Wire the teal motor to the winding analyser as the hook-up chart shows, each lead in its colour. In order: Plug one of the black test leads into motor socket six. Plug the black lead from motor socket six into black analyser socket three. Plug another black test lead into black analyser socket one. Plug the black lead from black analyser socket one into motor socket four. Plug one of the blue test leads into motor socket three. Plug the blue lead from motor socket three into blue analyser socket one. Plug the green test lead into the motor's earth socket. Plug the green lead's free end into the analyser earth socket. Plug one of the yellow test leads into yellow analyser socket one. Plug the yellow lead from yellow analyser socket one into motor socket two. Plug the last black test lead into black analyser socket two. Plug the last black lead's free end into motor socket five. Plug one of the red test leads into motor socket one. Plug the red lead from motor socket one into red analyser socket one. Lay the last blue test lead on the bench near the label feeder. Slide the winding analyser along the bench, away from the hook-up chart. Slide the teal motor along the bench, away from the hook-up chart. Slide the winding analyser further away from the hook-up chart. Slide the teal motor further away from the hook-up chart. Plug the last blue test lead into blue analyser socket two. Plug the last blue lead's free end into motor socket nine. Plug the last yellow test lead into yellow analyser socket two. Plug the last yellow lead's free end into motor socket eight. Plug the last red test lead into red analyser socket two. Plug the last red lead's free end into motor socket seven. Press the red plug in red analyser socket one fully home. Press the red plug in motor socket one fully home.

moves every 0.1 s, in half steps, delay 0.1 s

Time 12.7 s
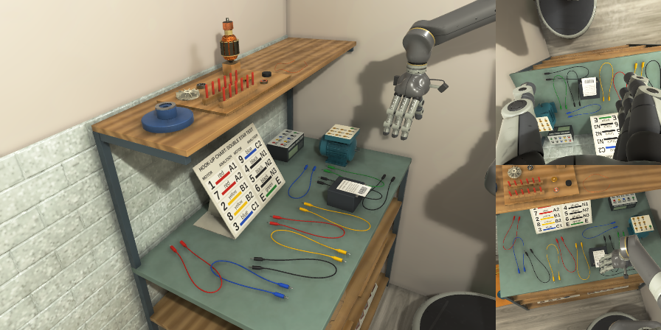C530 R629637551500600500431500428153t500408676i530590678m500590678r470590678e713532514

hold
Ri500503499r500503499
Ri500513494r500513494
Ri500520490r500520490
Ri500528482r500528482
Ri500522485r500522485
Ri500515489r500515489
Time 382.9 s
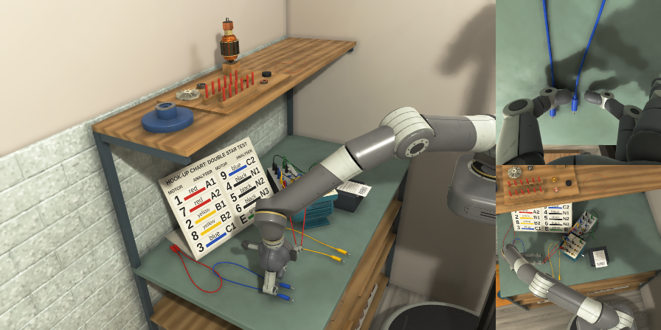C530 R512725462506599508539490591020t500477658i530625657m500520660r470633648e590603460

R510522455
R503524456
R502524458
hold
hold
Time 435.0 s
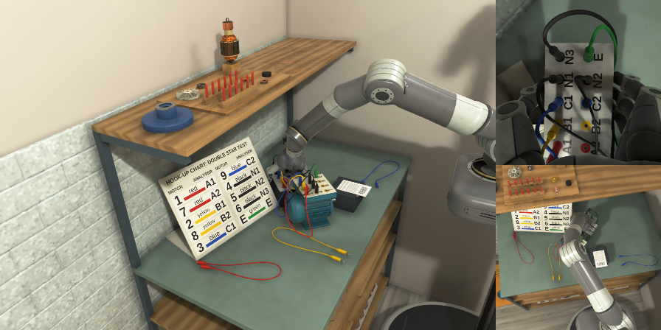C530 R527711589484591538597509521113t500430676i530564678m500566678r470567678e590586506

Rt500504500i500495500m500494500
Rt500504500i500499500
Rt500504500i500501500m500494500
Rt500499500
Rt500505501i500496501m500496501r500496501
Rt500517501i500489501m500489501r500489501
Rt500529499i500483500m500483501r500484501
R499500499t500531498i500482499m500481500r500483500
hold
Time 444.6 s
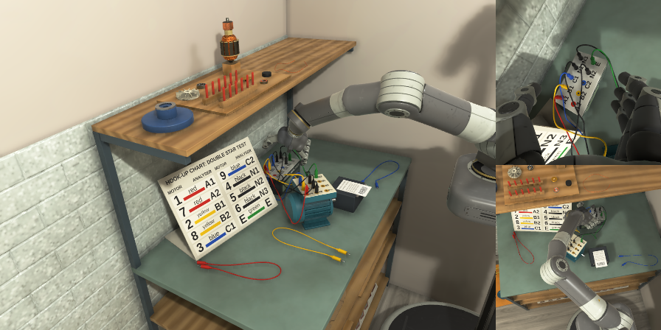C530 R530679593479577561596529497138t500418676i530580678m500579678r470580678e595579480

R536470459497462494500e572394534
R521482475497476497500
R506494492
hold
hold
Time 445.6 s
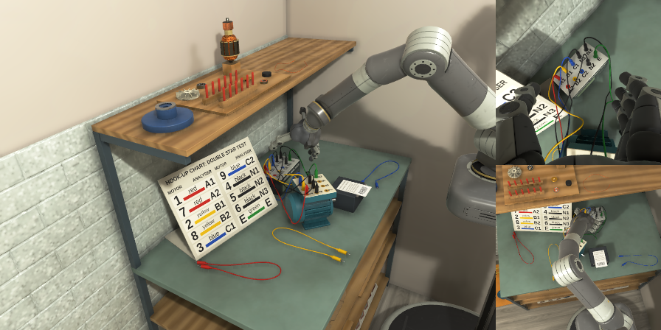C530 R536673584467579552594524524151t500412676i530587678m500585678r470586678e611558489

R536464459499456490500t500495500m500505500
R529466457499454487500
R524464459499454487500
R524464461498456489500
R524466461498458489500
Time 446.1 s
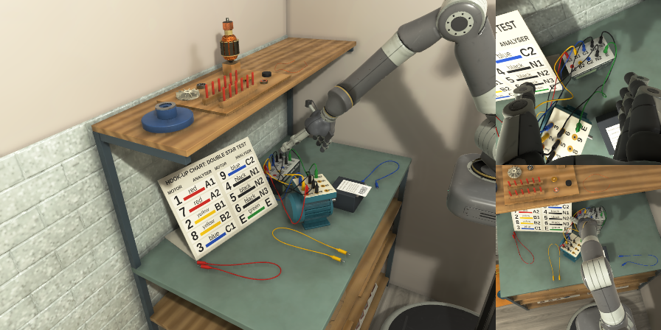C530 R545664572456582536577514562153t500407676i530591678m500591678r470591678e634542502

R520470463499458487500
R517474463499456487500
R517482465498458489500
R517488468498460489500
R516494467499460490500
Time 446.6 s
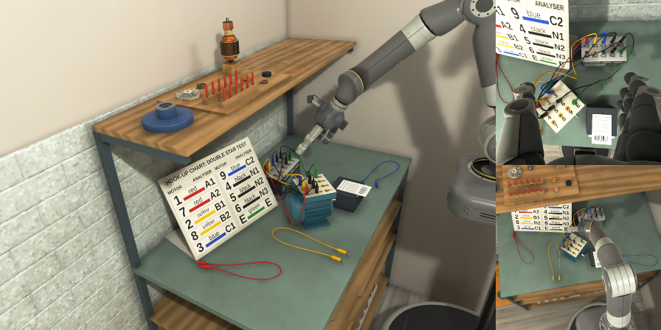C530 R550658562455587518548507587153t500407676i530591678m500591678r470591678e648537509

R516500467500460492500
R515506470500462494500
R514510471500466494500
R514512474500468494500
R514512474500468494500
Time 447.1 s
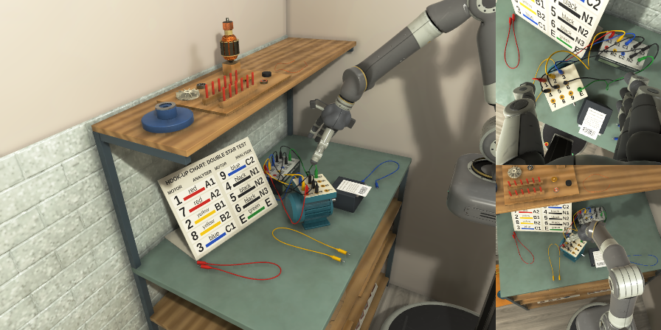C530 R554659553456590504516503599153t500407676i530591678m500591678r470591678e652536511

R512514475500470494500
R511516479503474494500
R509516481502476496500
R511514482502478496500
R509512483502480496500
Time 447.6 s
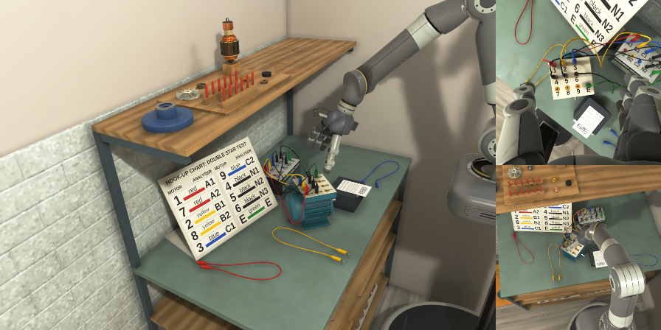C530 R558663547461592496490500600153t500407676i530591678m500591678r470591678e651537513

R508510485500482497500
R506508489500486497500
R506508492500488497500
R505506493
R500502497500496500500
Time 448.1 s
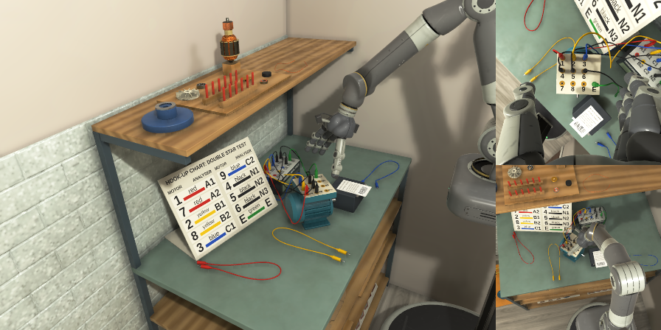C530 R559666544464593491478500597153t500407676i530591678m500591678r470591678e650537514

hold
R500500500
hold
R497510500
R489530500
R482546498
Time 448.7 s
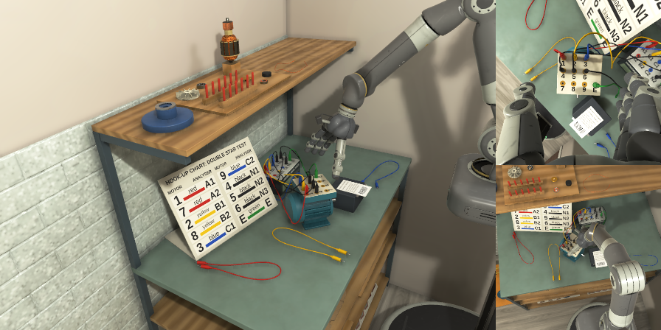C530 R559667544463593491477500597153t500407676i530591678m500591678r470591678e648538516

R478554496
R479556495
R479554495
R480550496e467524533
R485544498
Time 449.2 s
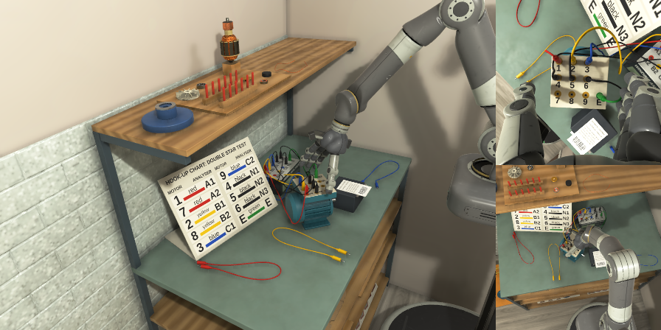C530 R553683543464593491476500597153t500407676i530591678m500591678r470591678e637545524

R487534498
R490526498
R493522498500498500500
R496516498
R496510498
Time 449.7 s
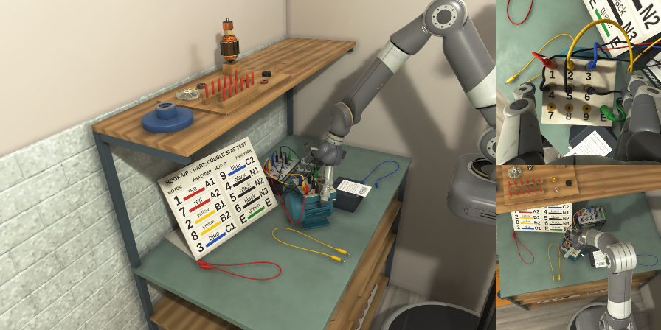C530 R550691542464593491476500597153t500407676i530591678m500591678r470591678e632549528

hold
hold
hold
hold
Rt500506500i500495500m500494500r500494500
hold
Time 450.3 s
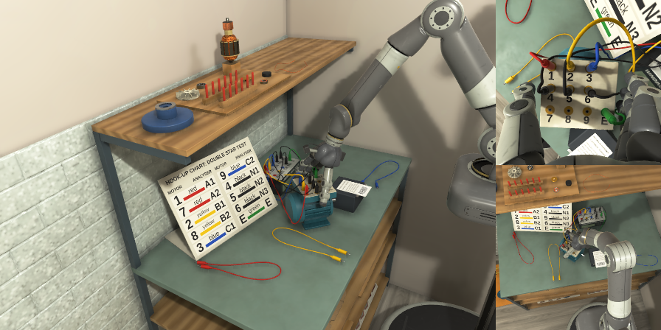C530 R549691542464593491476500597153t500407676i530590678m500591678r470590678e631549528

Ri500495500m500495500r500495500
Rt500503499i500496500m500495500r500495500
Rt500503499i500495500m500494500r500495500
Rt500503500i500496500m500494500r500495500
Rt500504500i500496500m500494500r500495500
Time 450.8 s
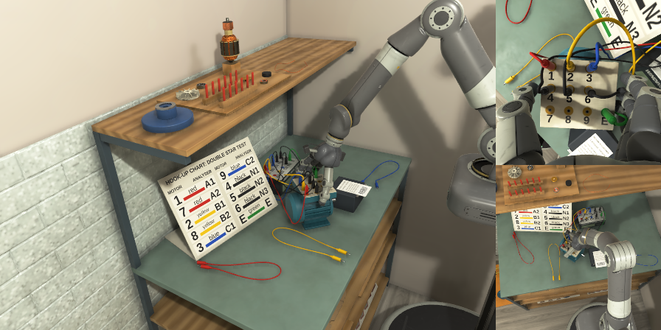C530 R549692542464593491476500597145t500414676i530582678m500582678r470581678e631549528

Ri500496500m500494501r500495500
Rt500503500i500496500m500494501r500495500
Rt500503500i500496500m500494501r500495500
Rt500504500i500496500r500495500
Ri500496500m500494500r500501500
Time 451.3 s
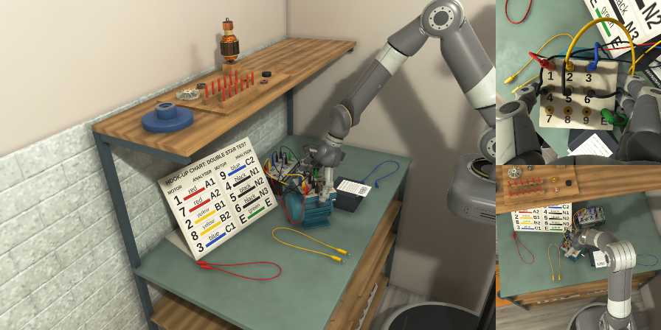C530 R549692542464593491476500597134t500420676i530575679m500577678r470574678e631549528

Rt500504499i500496499r500501500
Rt500504499i500502499m500494500
Rt500501500i500499500m500497501r500499500
Rt500513502i500492501m500490502r500491501
Rt500525503i500485502m500483503r500485502
Rt500532502i500481502m500479502r500482502
Rt500532501
Rr500482502
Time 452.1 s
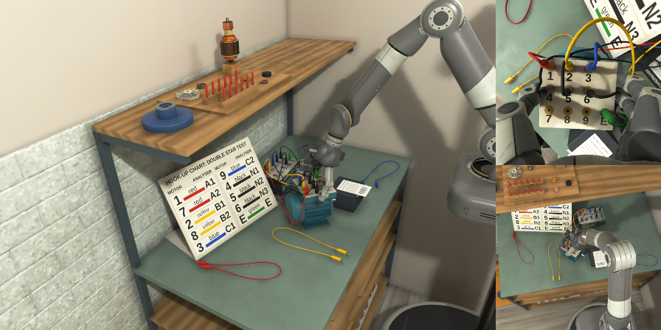C530 R549692542464593490476501597125t500425676i530573678m500574678r470572678e631549528

Ri500482502m500481502
Rt500532501
Ri500481502m500480502
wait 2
R499500501
R494500505
R487500512
R481498518501498501500
R475498526501496501500t500535501m500481502r500483501
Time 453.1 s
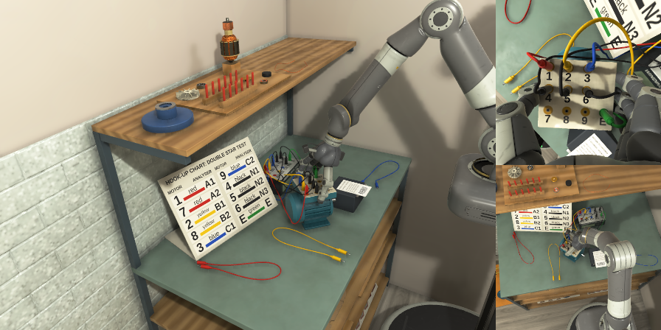C530 R549692543464593490475500597126t500423675i530570678m500571678r470570679e630550529

R470496533500496500500
R467496538500496500500
R468496543499496501500i500484501m500483501r500484501
R474494548499494501500
R478494553500492500500
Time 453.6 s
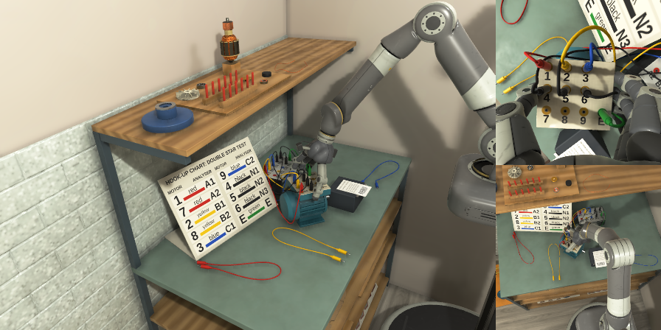C530 R543692550465593488469500595126t500420675i530568679m500569678r470567679e628553533

R483494559500488500500
R489494562500488500500
R495494562499488501500
R500494559499486501500
R506494557500488500500
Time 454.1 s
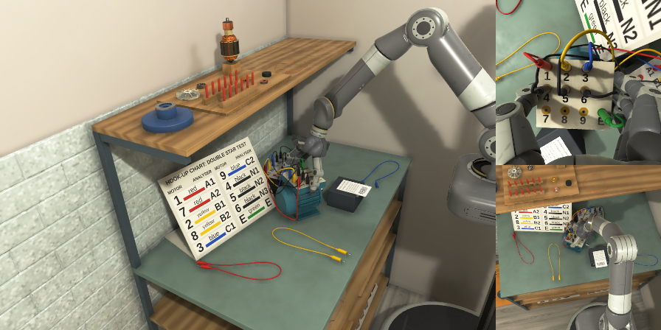C530 R541692560466593484458500591126t500420675i530568679m500569678r470567679e627557539

R512494554500490500500
R515494552500490500500
R518494552500492500500
R518494549500494500500
R518494543500496500500
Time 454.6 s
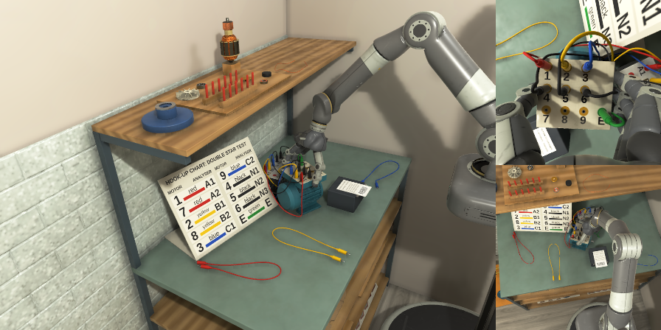C530 R543692569468593480448500585126t500420675i530568679m500569678r470567679e628561546

R515494537500496500500
R514494530
hold
R505494514
hold
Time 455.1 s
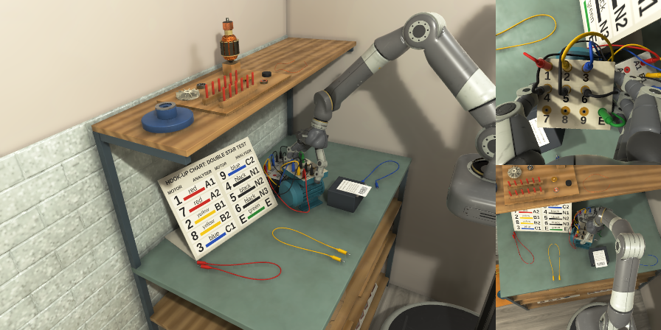C530 R545692573468593480446500584125t500421675i530568679m500569678r470568679e629562548

R507494513500500500500
hold
hold
hold
hold
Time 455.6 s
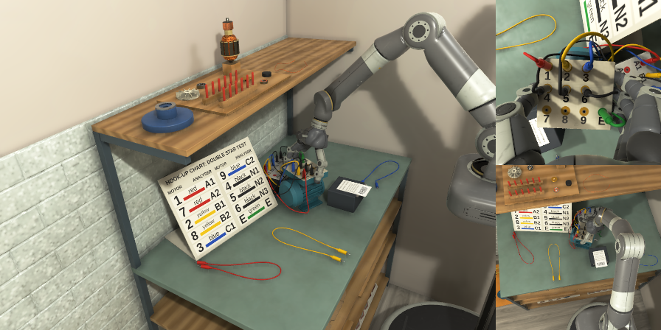C530 R545692573468593479446500584125t500421675i530568679m500569678r470568679e629562548

hold
hold
R508494517
R509494524500498500500
R513494532
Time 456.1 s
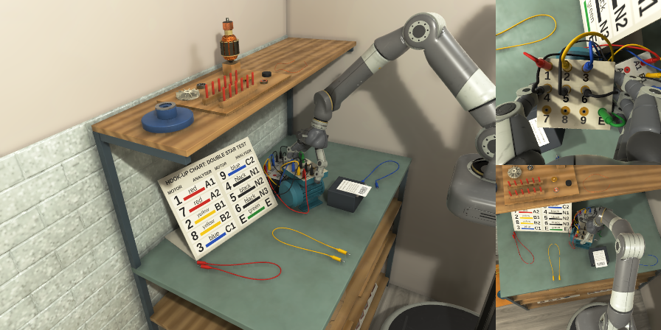C530 R545692573468592479445500584125t500421675i530568679m500569678r470568679e629562548

R517494539501498499500
R519494545501496499500
R522494550500496500500
R525494553500498500500
R527494556501498499500
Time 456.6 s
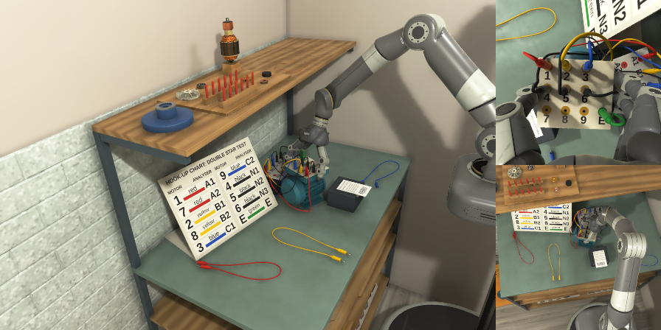C530 R548692579469592478442500581125t500421675i530568679m500569678r470568679e631564552

R529494555
R529494555
R533494557
R537494558
R543494564
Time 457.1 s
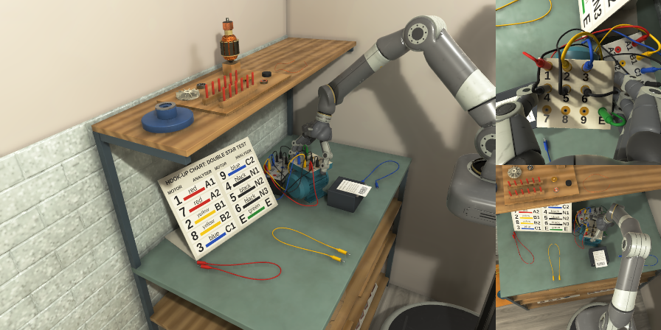C530 R553692589469592478441500581125t500421675i530568679m500569678r470568679e634565556

R547494566
R549494569500504497500
R549496571500506497500
R553496576501508499500
R556496576501512499500
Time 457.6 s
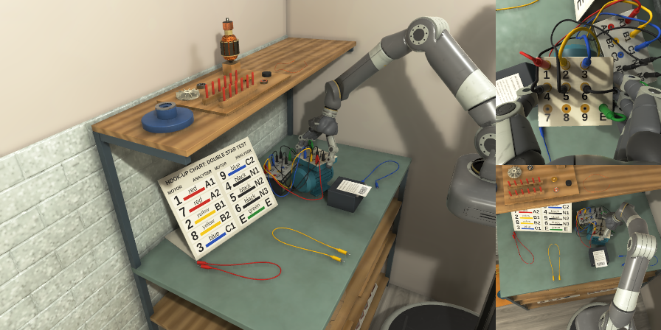C530 R561691601469592478443500582126t500420675i530566679m500569678r470569679e638567561

R558496577500514497500
R554498573500516497500
R551500570501518499500
R548500564501520499500
R546502559502524496500t500539502i500485501m500482501
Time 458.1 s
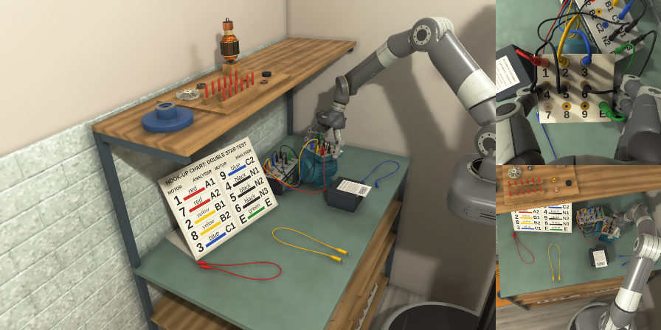C530 R570691614466592482453500588126t500421675i530566679m500569678r470570679e642568564

R540498550500528497500
R531496540499530499500
R532496538500532497500
R531496537500532497500
R530496535499532499500
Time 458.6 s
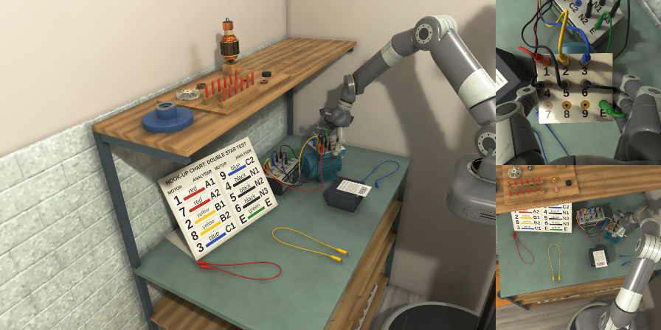C530 R576691622463593491476500597125t500421675i530566679m500569678r470570678e645567564

R527496532499530499500
R527496529499530499500
R527496529499530499500
R526496531499530499500
R527496529499530499500
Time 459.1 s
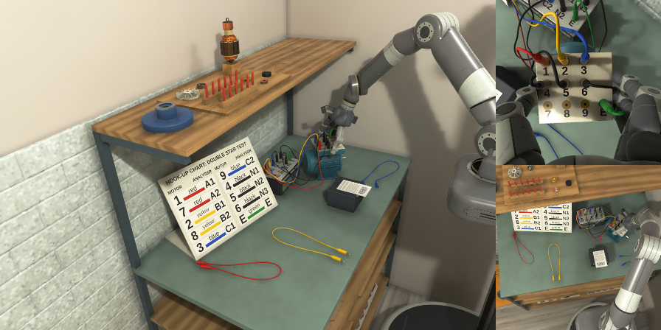C530 R579691627462593501501500600126t500420675i530565679m500569678r470570678e644565561

R526496528499528499500
R526496528499526499500
R524496527499526499500
R527496527499526499500
R527496527499524499500
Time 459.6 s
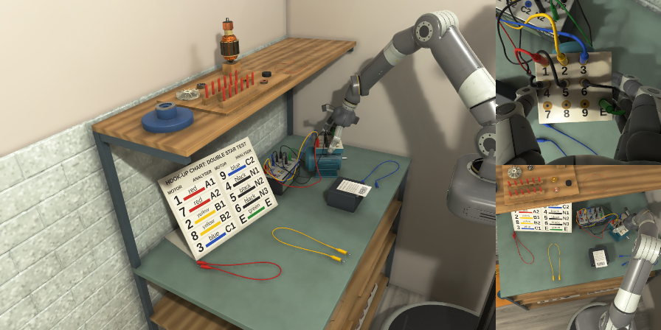C530 R581691630463593508520500598126t500419674i530565679m500568678r470570678e643563559

R527496527500522500500
R526496525500522500500
R526496525499520499500
R524496524499518499500
R525496521499516499500
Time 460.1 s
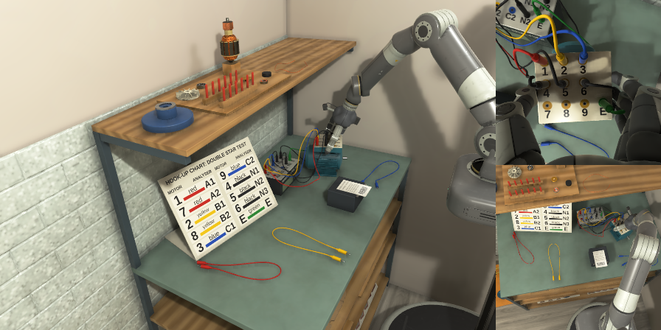C530 R582691632464593512532500595126t500419674i530564679m500568678r470570678e641563558

R522496518499512499500
R519496515499510501500
hold
hold
R514496512
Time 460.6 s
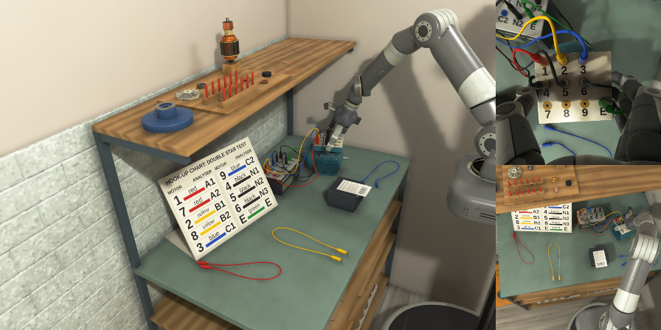C530 R583691633465593514536500593126t500419674i530564679m500568678r470570678e641562557

Rt500539502r500482501
R509496510499502499500t500527506i500496502m500493503r500491503
R507498507t500505506i500508502m500504503r500508502
R503498506499498501500t500494503i500523499m500519500r500515501
R496502504499496501500t500489500r500514499
R492504500500496500500t500490499m500515498r500514498
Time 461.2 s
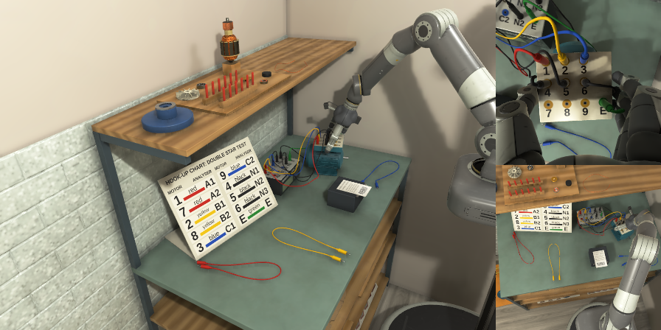C530 R583691633465593513535500594136t500416677i530573681m500576680r470577680e641562557

R487502495500496500500t500494499i500508498m500508498r500508498
R488500492500496500500i500504499m500503499
R492500494500496500500
R496500498t500501500
Rt500501500
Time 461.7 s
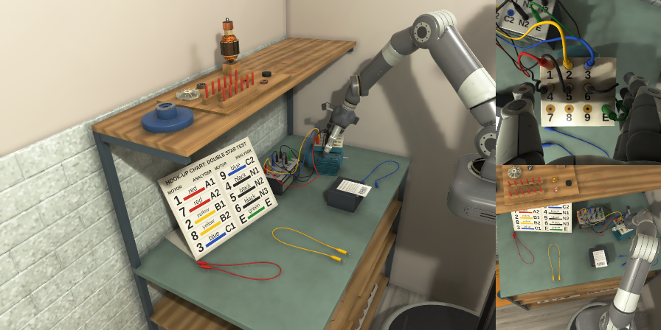C530 R581692632464593512531500595153t500406676i530590678m500590678r470591678e640563558

hold
hold
hold
R504488499
R509476498
R514464495
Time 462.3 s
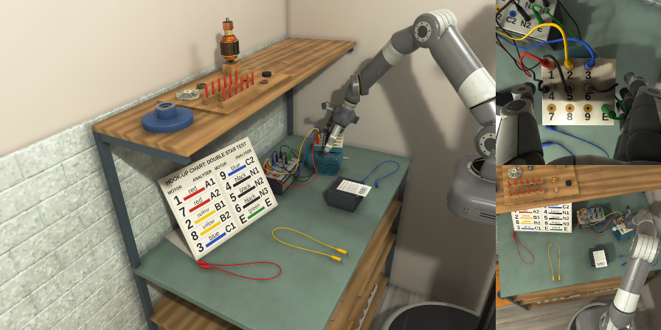C530 R581690632464593512531500595153t500408676i530590678m500590678r470591678e640563557

R519456494
R521446494
R523442492
R522442491
R520448492
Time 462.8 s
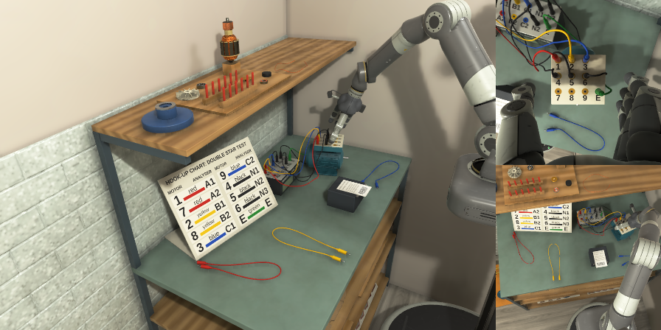C530 R587674630464593512531500595153t500408676i530590678m500590678r470591678e646553549

R516458496
R511468498
R506482497
hold
hold
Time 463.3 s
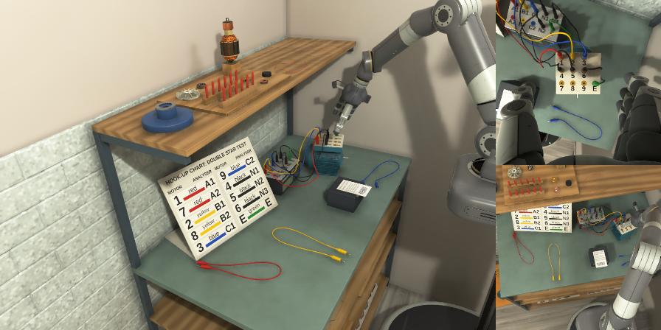C530 R590667629464593512531500595153t500408676i530590678m500590678r470591678e649550545

hold
R498494489500504500500t500505500i500495500m500495500r500495500
R494488476500510503500t500512500i500489500m500488500r500488500
R489482464501514504500t500507503i500496502m500496502r500496502
R485478457501518504500t500501500i500499500m500499500r500499500
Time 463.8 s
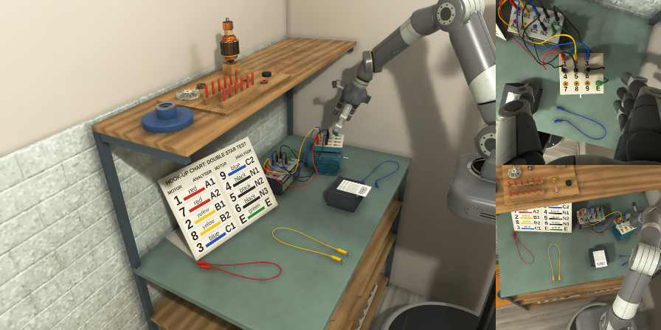C530 R589665626463592514536500593144t500415676i530582678m500582678r470582678e649548542

R477476448503522506500t500501499i500496499m500497499r500496499
R470478441503526506500t500501498i500498499m500497499r500497499
R463482436504530504500t500502499i500497499m500497499r500497499
R456488434504530504500t500502500i500499500m500499500
R452496441503528503500t500512503i500493501m500493501r500493501
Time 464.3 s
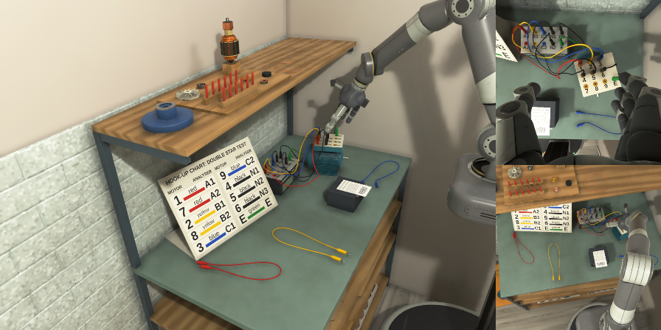C530 R580660609464589527559500580139t500417676i530579678m500579678r470580678e649540524

R450504448504526502500t500501500i500499500m500499500r500499500e479496462
R451510453504526502500t500505501i500497501m500497501r500497501e474500469
R449516457503526503500t500497498i500502499m500502499r500502499e462506470
R445522458503526503500m500502500r500502500e449512468
R441526459503528503500e439518463
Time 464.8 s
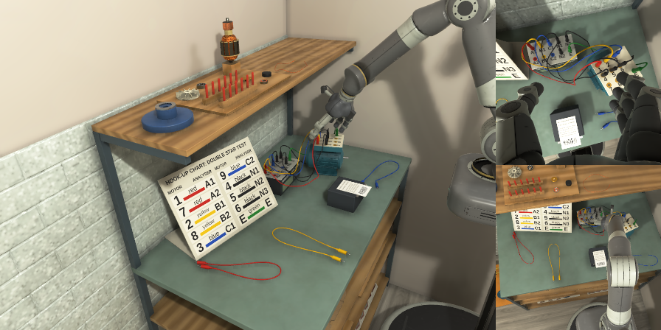C530 R566663596470588537578500563133t500421676i530577678m500577678r470578678e640541514

R434534460503528503500i500501500m500501500r500501500e425528460
R428546460501526501500e410542452
R431554466503522500500
R437556473503518500500
R446554479500514500500
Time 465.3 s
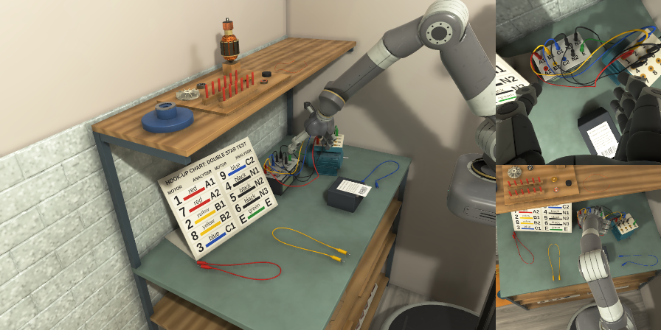C530 R549674587477587544589500545135t500420676i530578678m500578678r470578678e622549504

R452550487500512500500
R458546490501510501500
R465540489501508501500
R473530492500508500500
R480522496500506500500
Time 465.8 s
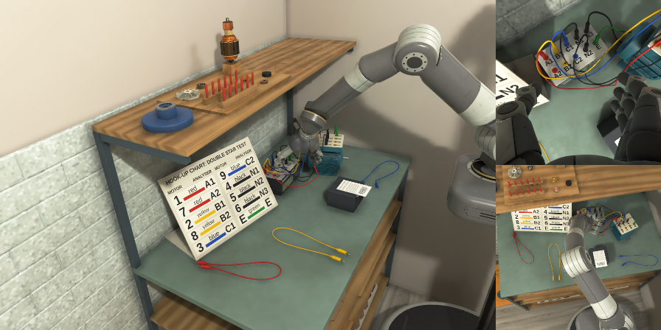C530 R537687583483587547594500535135t500420676i530578678m500578678r470578678e603565498

R490512498
R499504499
hold
hold
R493516507497500500500
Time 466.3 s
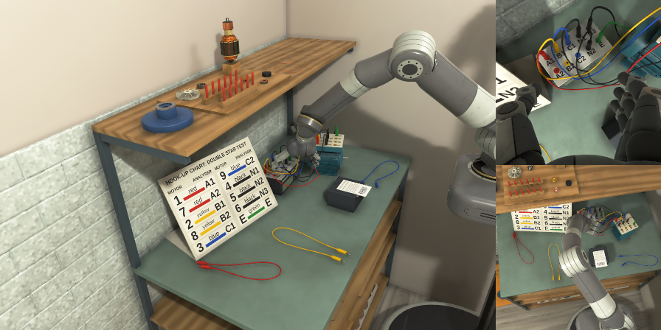C530 R535689583483587547594500534135t500420676i530578678m500578678r470578678e602567497

R487534512
R484548518496500498500
R481552518496500498500
R484552518496500498500
R482552516494500500500
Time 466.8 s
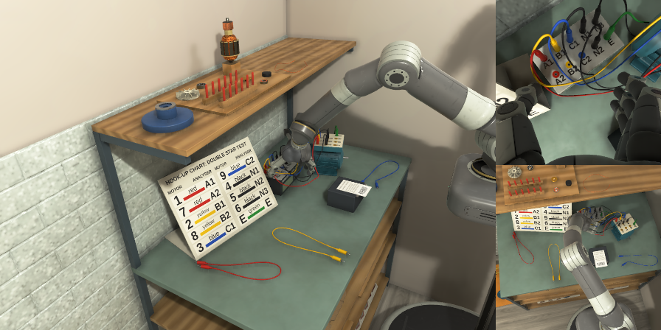C530 R531702587485589544594500533135t500420676i530578678m500578678r470578678e595576504

R482548516494500500500
R484544515496500498500
R487536512497498500500
R491526508497498500500
R494516511
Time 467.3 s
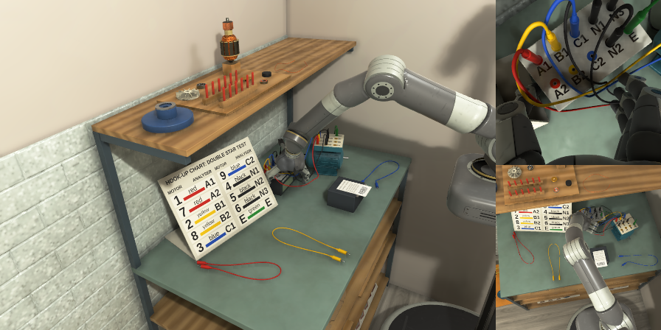C530 R527713590486590540594499534135t500420676i530579678m500578678r470578678e591585512

R492508512499500501500
R492504515
R492500521
R489500526
R487498533
